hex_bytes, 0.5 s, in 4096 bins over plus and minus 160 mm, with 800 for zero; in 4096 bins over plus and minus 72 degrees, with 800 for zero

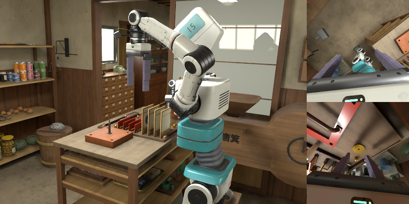R 167 539 1899, 2 87 -50, 100 0 4, 59. L -58 173 1065, 0 100 0, -50 0 87, 128. Base. Camera 604, 1 22 98, 100 -3 0

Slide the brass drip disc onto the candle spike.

84280A87D80A7FE80D89D800800800800800800000800800800
